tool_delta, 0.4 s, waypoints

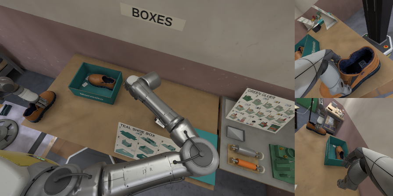R -31 705 398, 0 100 0, -73 0 69, 46, tips 13 19 134, 25 82 136, 6 82 136, -12 82 131. L -736 987 416, -17 98 5, -95 -18 25, 78, tips 12 -8 134, 24 -101 137, 7 -104 135, -11 -106 132. Base. Camera 1062, 8 89 45, 100 -9 0

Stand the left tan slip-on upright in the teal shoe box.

R500500500t500500500m500500500r500499500 L494516355501500496485t500469496i499511501m500515499r500507501 B500500500
